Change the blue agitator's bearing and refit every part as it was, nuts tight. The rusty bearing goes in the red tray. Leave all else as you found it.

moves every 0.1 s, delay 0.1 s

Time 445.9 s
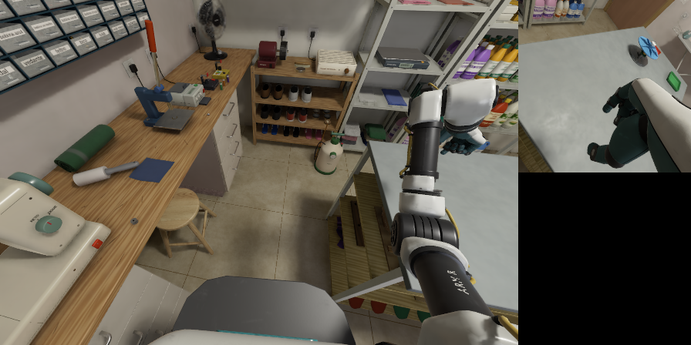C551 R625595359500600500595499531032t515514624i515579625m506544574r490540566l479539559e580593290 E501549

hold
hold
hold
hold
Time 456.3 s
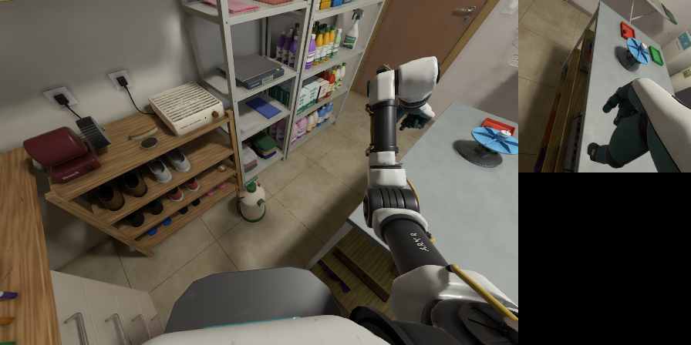C552 R612594372501600501592499540032t515514624i515579625m506544574r490540566l479539559e575593297 E495550

B552539447
B550538448
B549537450
B548536452
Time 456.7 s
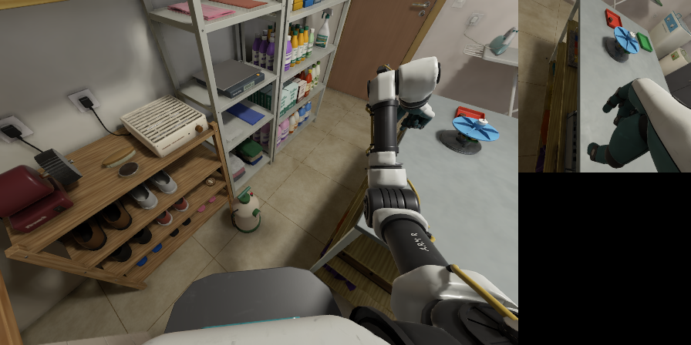C552 R612594371500600500592499540032t515514624i515579625m506544574r490540566l479539559e575593297 E495550

B545534454
B542532456
B538530460
B535528463
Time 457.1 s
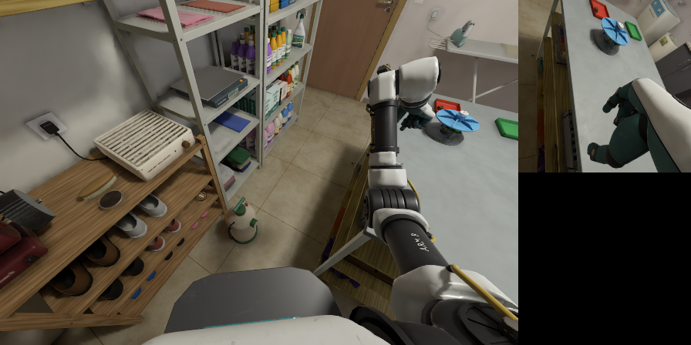C552 R612594371500600500592499540032t515514624i515579625m506544574r490540566l479539559e575593297 E495550

B532525467
B528522471
B523518476
B519515481
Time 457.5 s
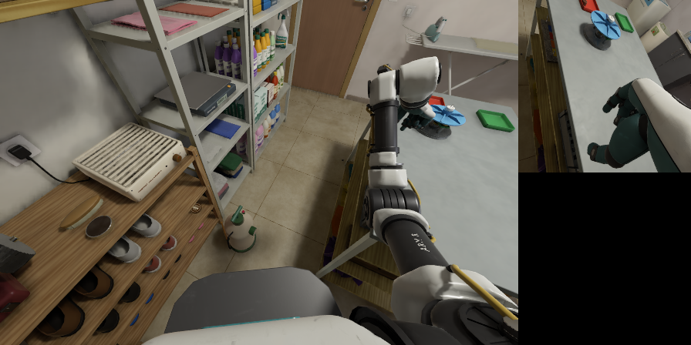C552 R612594371500600500592499540032t515514624i515579625m506544574r490540566l479539559e575593297 E495550

B514511486
B509507490
B504503495
hold
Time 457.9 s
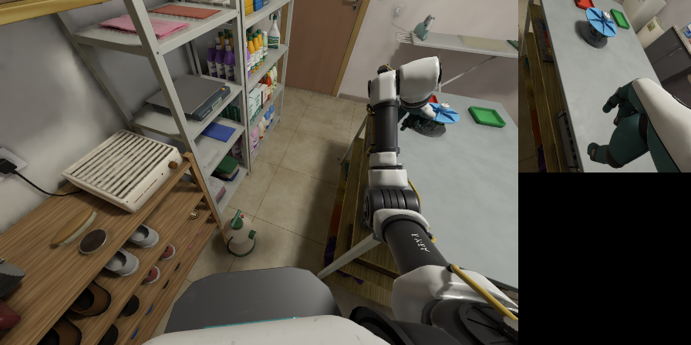C552 R613594371501600500592499540032t515514624i515579625m506544574r490540566l479539559e574593297 E495550

hold
hold
hold
hold
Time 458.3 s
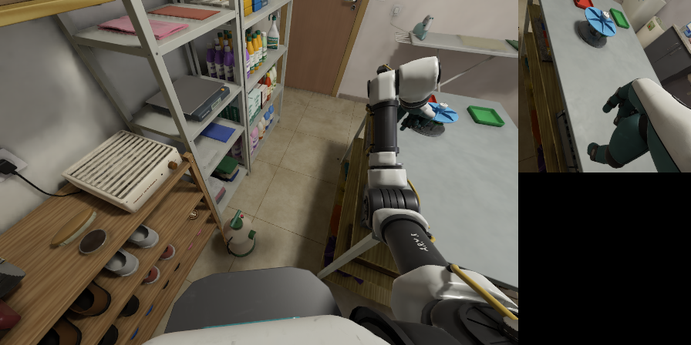C552 R612594371500600501592499540032t515514624i515579625m506544574r490540566l479539559e573593298 E495550

R499498499 B500499500
B499498500
B498496500
B497494500
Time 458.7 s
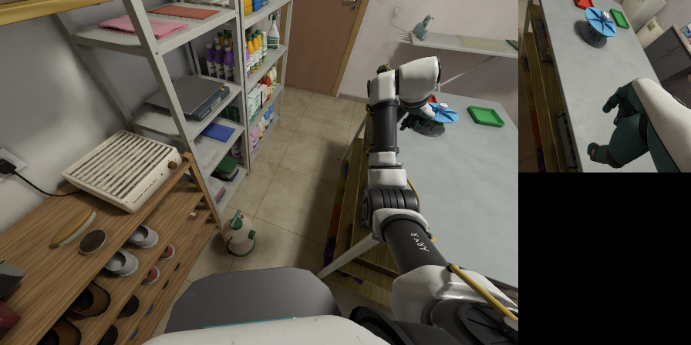C552 R612594371501600500592499540032t515514624i515579625m506544574r490540566l479539559e573593298 E495550

B496492500
B495490500
B494488500
B494486500
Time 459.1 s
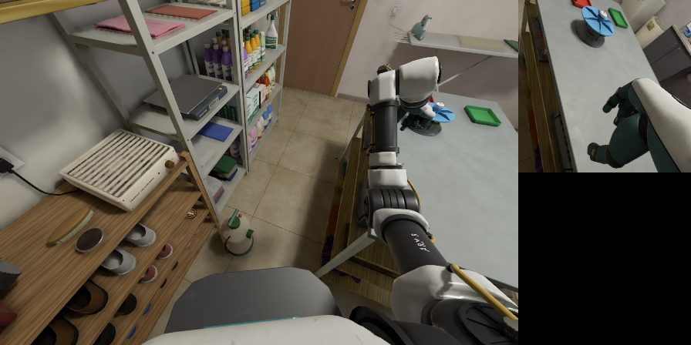C552 R612594371501600501592499540032t515514624i515579625m506544574r490540566l479539559e573593298 E495550

B493484500
B492483500
B491481501
B490479501
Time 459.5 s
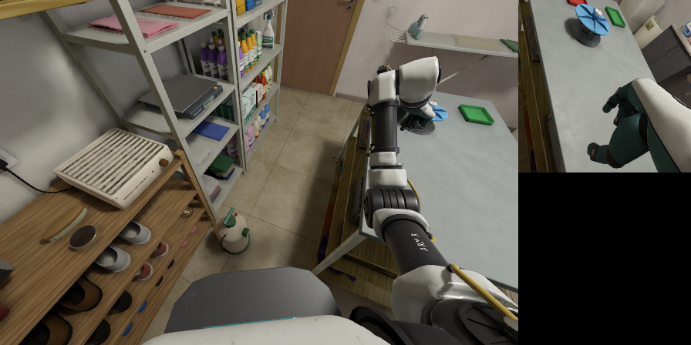C552 R612594371500600500592499540032t515514624i515579625m506544574r490540566l479539559e573593298 E495550

B489477500
B489476500
B488474500
B487472500
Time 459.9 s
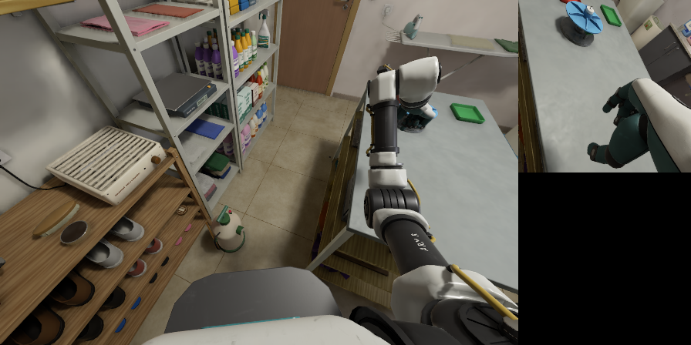C552 R612594371500600501592499540032t515514624i515579625m506544574r490540566l479539559e572593298 E495550

B486471500
B486469501
B485468501
B484466500
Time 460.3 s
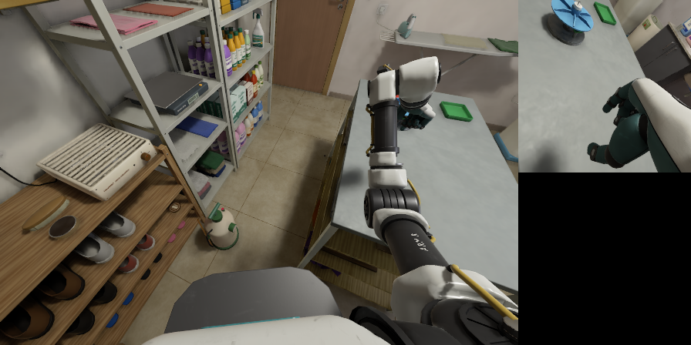C552 R612594371500600501592499540032t515514624i515579625m506544574r490540566l479539559e572593298 E495550

B483465500
B483463501
B483462501
B482462500
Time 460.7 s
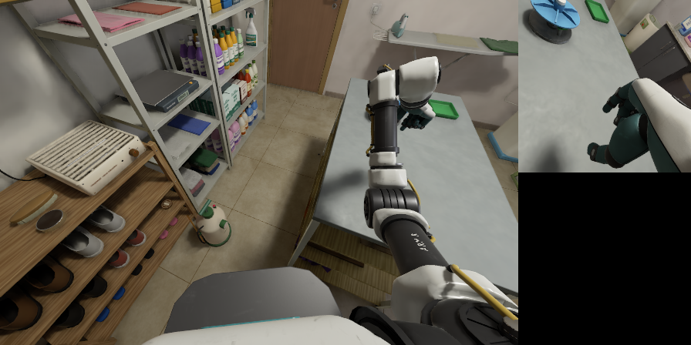C552 R612594371500600501592499540032t515514624i515579625m506544574r490540566l479539559e572593299 E495550

B481460500
B481459501
B481458501
B480457500
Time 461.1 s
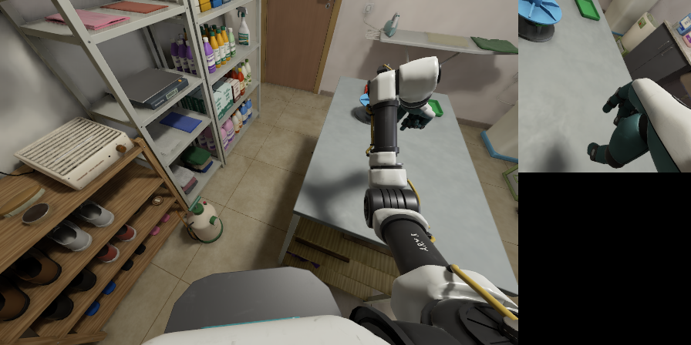C552 R612594371500600501592499540032t515514624i515579625m506544574r490540566l479539559e571593299 E495550

B480457500
B479456500
B479456501
B479455501
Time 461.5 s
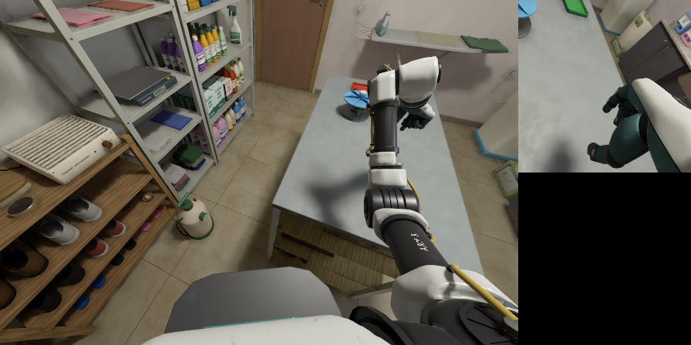C552 R612594371500600500592499540032t515514624i515579625m506544574r490540566l479539559e571593299 E495550

B479455501
B479455500
B478454500
B478453501
